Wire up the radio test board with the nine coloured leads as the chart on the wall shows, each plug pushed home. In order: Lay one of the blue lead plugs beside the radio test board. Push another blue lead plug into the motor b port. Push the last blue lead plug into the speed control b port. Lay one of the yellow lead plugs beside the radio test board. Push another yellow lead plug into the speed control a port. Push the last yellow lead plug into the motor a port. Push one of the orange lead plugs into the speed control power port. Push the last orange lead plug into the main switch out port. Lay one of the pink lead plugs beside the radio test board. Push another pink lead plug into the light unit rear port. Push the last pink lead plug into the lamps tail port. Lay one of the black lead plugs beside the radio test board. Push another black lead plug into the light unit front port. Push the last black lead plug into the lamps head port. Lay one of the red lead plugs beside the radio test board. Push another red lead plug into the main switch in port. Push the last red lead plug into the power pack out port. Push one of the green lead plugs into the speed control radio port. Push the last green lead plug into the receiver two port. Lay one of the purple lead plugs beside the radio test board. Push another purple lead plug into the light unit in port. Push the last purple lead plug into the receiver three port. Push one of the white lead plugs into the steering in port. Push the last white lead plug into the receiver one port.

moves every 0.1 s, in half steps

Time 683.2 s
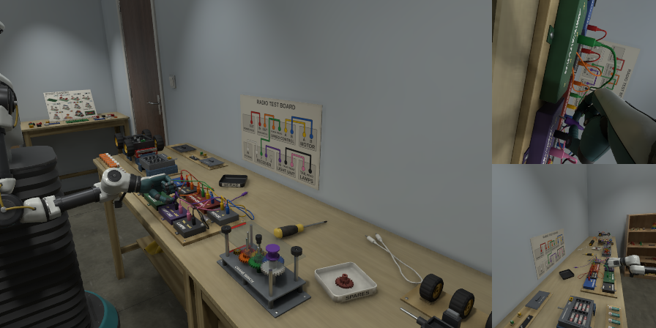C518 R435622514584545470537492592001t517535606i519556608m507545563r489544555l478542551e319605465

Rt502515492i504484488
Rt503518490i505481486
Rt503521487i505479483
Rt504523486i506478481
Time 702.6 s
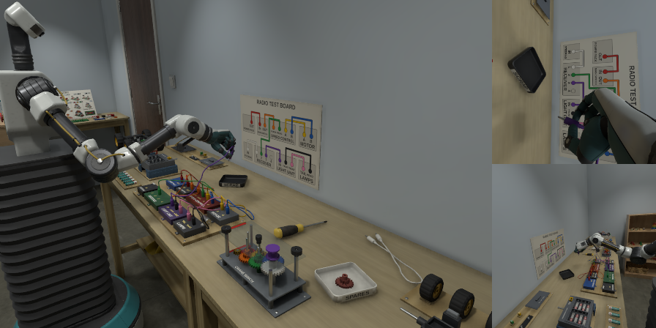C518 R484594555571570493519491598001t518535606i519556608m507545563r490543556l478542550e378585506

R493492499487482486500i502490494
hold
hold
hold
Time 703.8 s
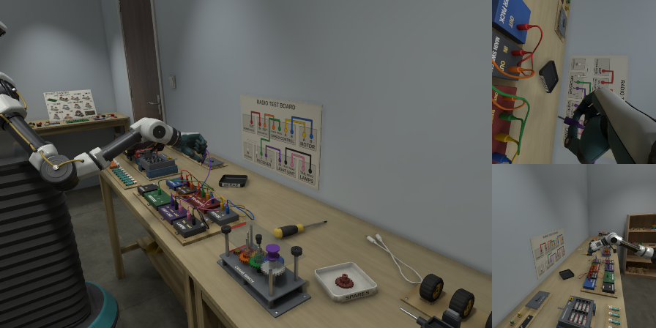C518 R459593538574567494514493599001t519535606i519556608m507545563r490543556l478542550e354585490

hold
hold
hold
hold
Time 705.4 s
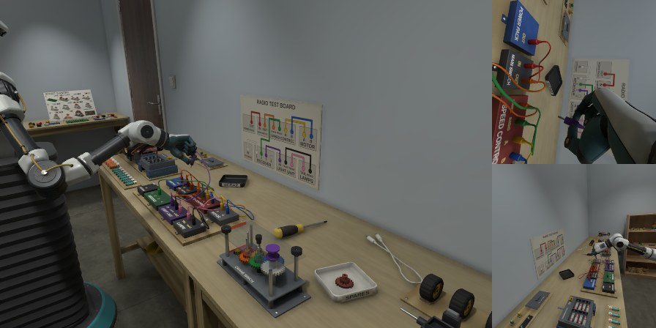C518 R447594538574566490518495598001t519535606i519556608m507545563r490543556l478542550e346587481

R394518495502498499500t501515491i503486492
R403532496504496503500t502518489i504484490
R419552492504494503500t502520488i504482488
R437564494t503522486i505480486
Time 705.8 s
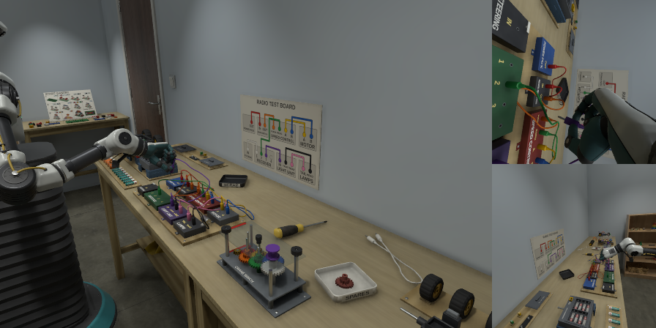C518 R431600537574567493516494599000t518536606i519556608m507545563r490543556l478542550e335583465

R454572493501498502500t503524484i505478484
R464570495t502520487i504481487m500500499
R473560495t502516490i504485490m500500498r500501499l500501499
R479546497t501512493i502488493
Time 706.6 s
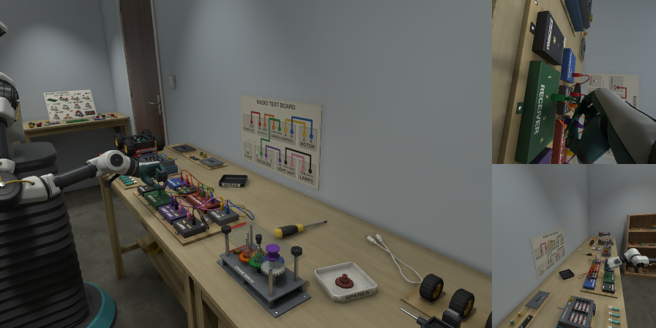C518 R421618535574567494515493599000t517535606i519556608m507545562r490543555l477542550e322590464

hold
R498498501
hold
R499500503499500498500
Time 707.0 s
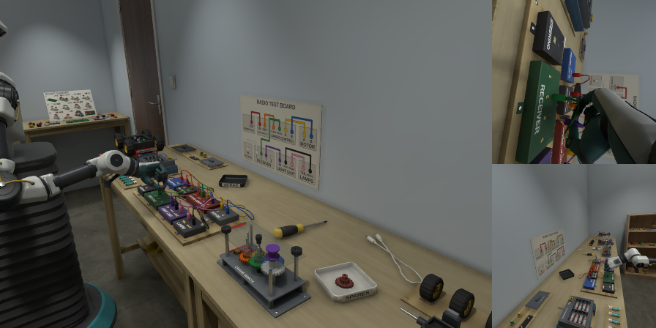C518 R421618535574567494515493599000t517535606i520556608m507545562r490543556l477542551e322590464

R502512508497500490500
R503522512496500482500
R501522511498498486500
R499512507
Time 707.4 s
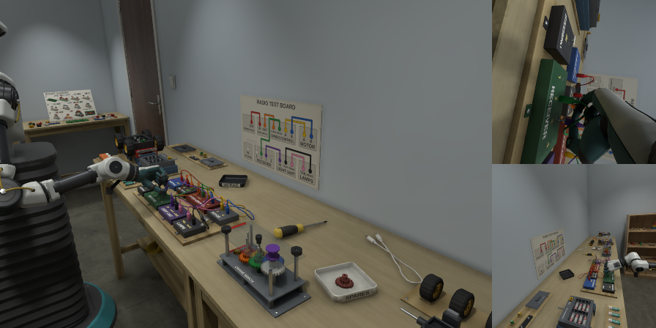C518 R422622536579561493514494599000t516535606i520556608m507545562r490543556l477542551e318596470

R499504503501500497500
hold
hold
hold
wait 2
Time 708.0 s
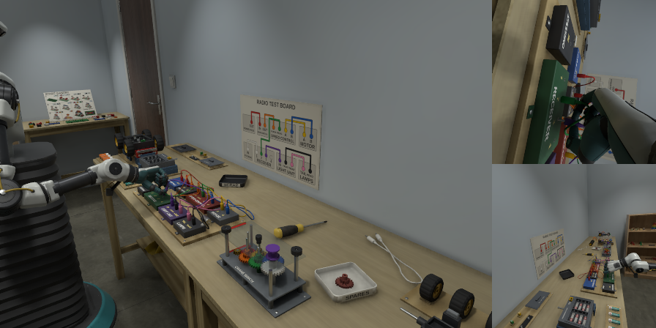C518 R422622536580560493514493599000t516535606i520556608m507545562r490543556l477542551e317596470

R501498502
hold
hold
hold
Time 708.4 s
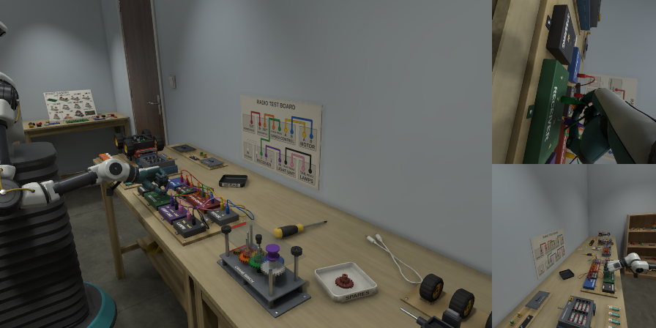C518 R422623536580560493514493599000t516535606i520556608m507545562r490543556l477542551e317597470

R501498502
R502500504
R504502505
hold
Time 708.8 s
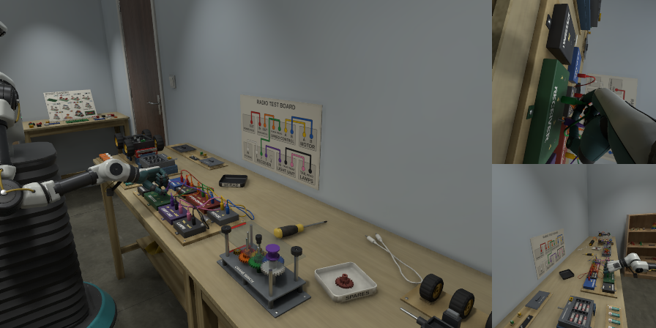C518 R423623537580560493514493599000t516536606i520556608m507545562r490543556l477542551e317597471

hold
R501498502
hold
hold
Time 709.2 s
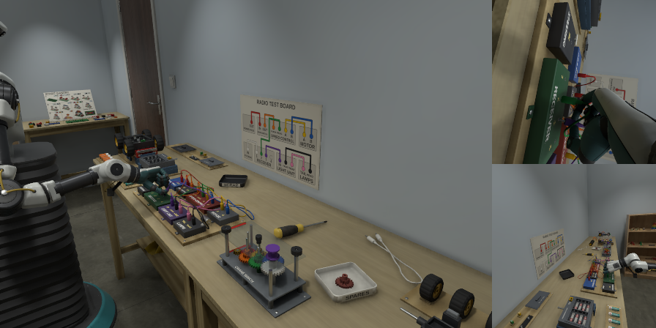C518 R423623537579560493514493599000t516536606i520556608m507545562r490543556l477542551e317597471

hold
R501500502
R501502502
hold
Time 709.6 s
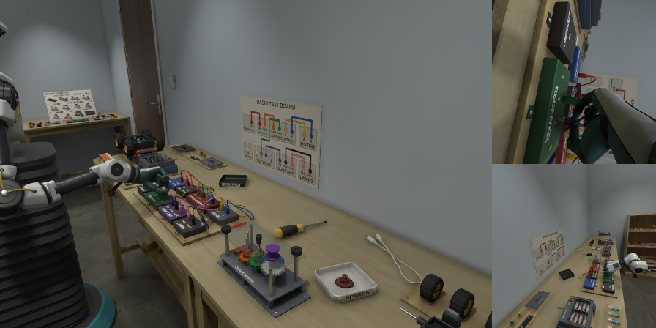C518 R423623537580560493514493599000t515536606i520556608m507545562r490543556l477542551e317597472

Rt504515492i501486491
Rt504517490i502483489l501499500
Rt505519488i503481487
Rt505522486i504480485
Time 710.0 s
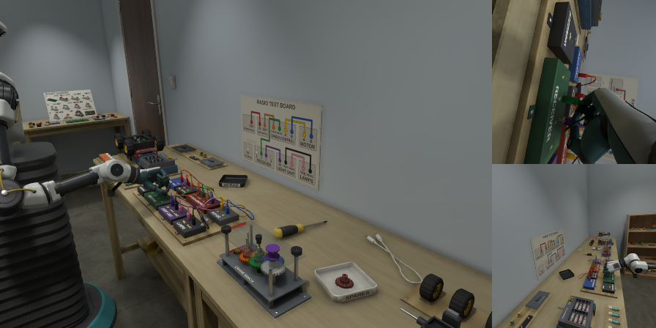C518 R423623537580560493514493599000t515536606i519556608m507545562r490543556l478542551e317597472

Rt506524484i505478483
Ri505477482
Rt506524484
R505498502
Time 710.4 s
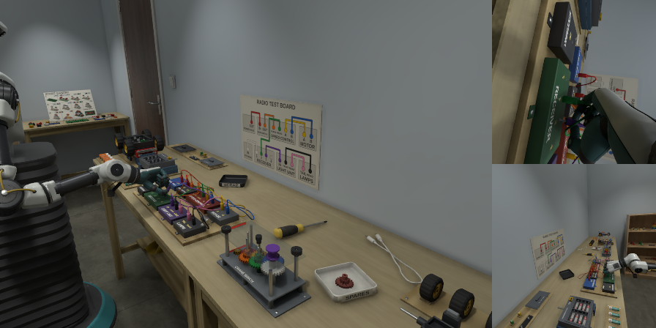C518 R423623537579560493514493599000t515536605i519556608m507545562r490543556l478541551e317597472

hold
R505500502
R501500502
R496500500
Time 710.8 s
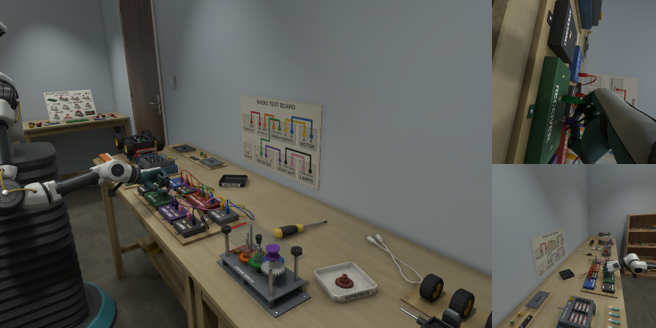C518 R423624537579560493514493599000t514537605i519556608m507545562r490543556l478541551e318597472

R493500499
R492500497
R490500498
R488498497
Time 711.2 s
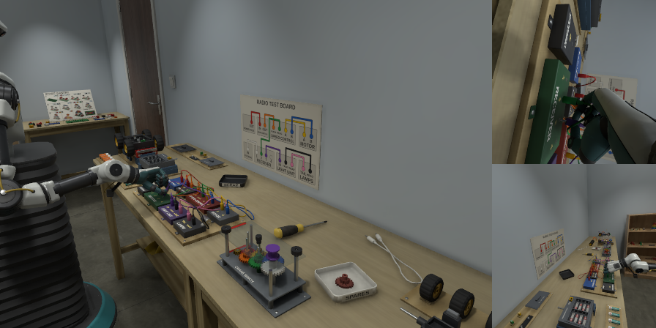C518 R422623537580560493514493599000t514537606i519556608m507545562r490543556l478541551e317597471

R486498498499500498500
R486500498
R486500498t507525483i505476482
R486500498497500499500
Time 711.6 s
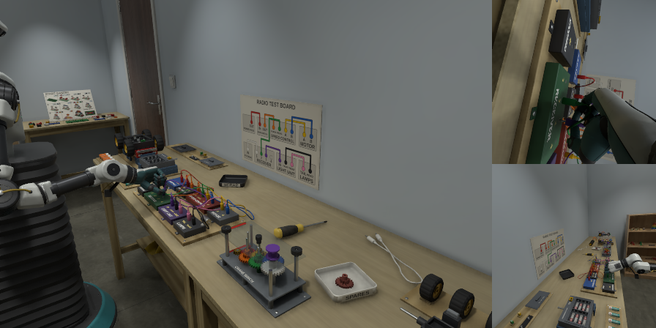C518 R420623536581559493513493599000t514537606i519556608m507545562r490543556l478541551e315596470

R487502500
hold
R493502499
Rt507525481i506475480
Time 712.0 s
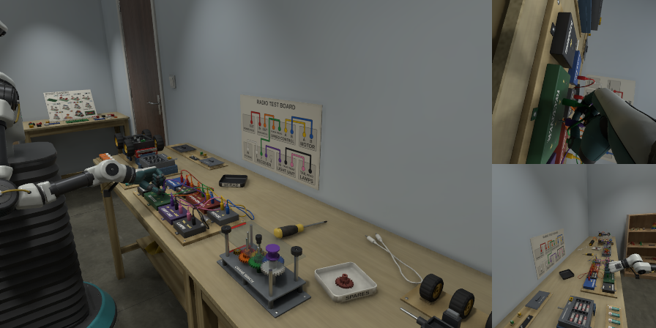C518 R420622536581558493513494599000t514537607i519556609m507545562r490543556l478541551e314597470

hold
R493502499
R490504498500500500500
R488506497501500497500
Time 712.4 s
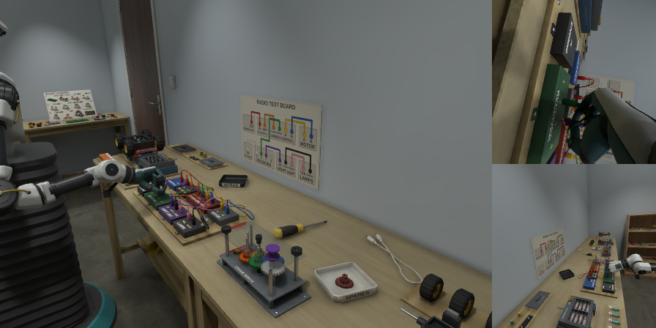C518 R420622536582557493513493599000t514537606i518556609m507545562r490543556l478541551e314597469

R488512497499500494500
R490516498498502492500
hold
hold
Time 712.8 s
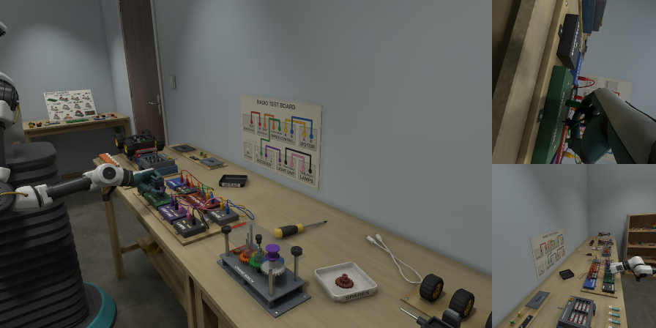C518 R419624536584553493513492599000t514537607i518557609m507545562r490543556l478541551e311598471

R496506497498500501500
hold
hold
R496510495
R495514494
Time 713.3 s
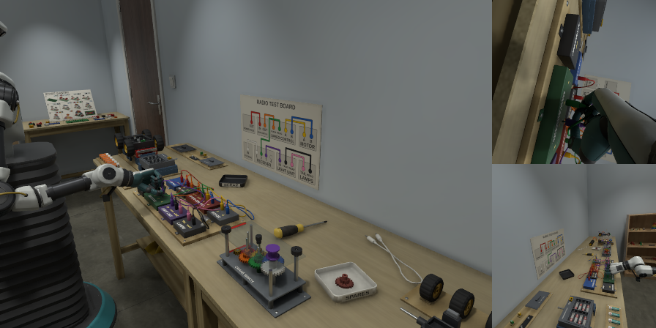C518 R419624536585553493513492599000t514537606i518557609m507545562r490543556l478541551e311598470

R496522491
R497528490
hold
R497522493
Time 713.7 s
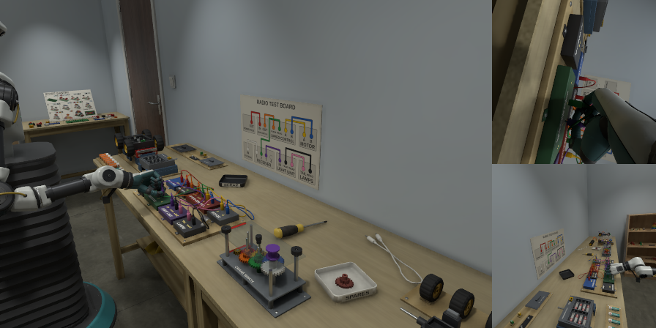C518 R419625536585553494512492599000t513537606i518557609m507545562r490543556l478541551e311598470

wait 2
R497524493
R497526490
R497528490
hold
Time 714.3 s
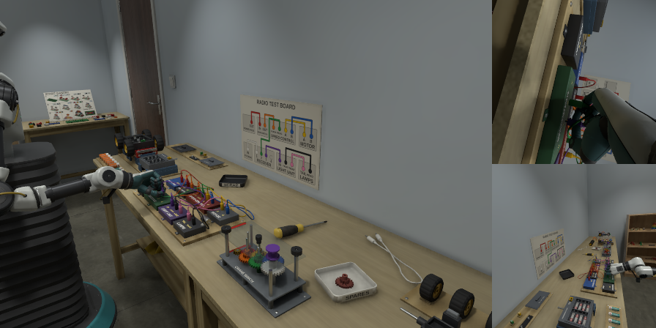C518 R419625536585552494512491599000t512538606i518557609m507545562r490543556l478541551e311598470

hold
hold
hold
hold
hold
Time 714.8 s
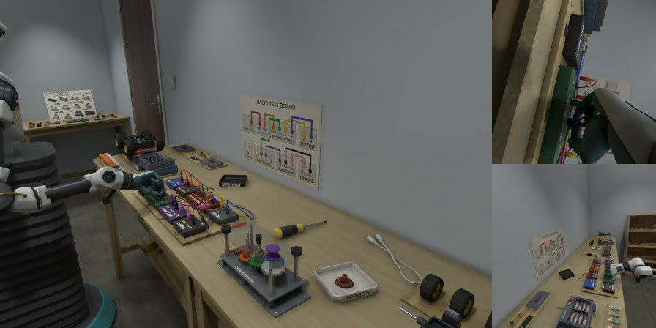C518 R419626535585553494512491599000t513538606i518557609m507545562r490543556l478541551e311598470

R496522491
R493522490
R493524490
R495526489
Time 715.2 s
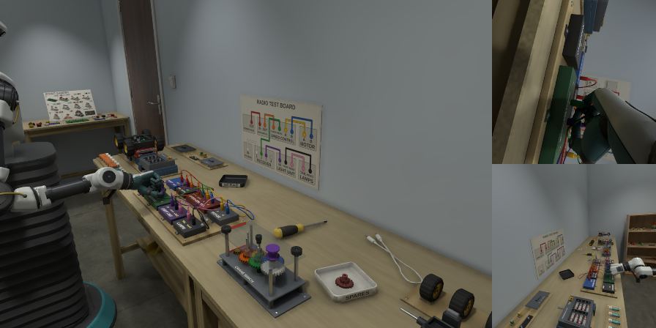C518 R419626535585553494513491599000t513538606i518557609m507545562r490543556l478541551e311598470

hold
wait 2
R492526488
R494528487
R494530487
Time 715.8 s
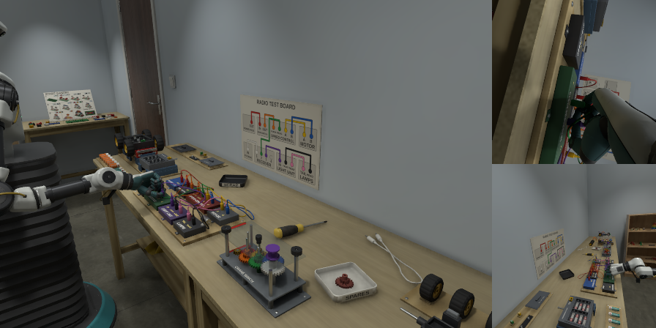C518 R419626535585553494513490599000t513538605i518558609m507545562r490543556l478541551e310598470

hold
hold
R494516487
R494502487
R495496489
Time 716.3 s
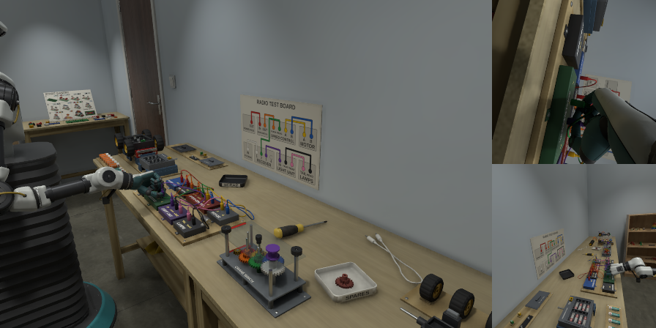C518 R419626535584554494513491599000t514539606i518559609m507545562r490543556l478541551e311597469

R493492490
R494492492
hold
hold
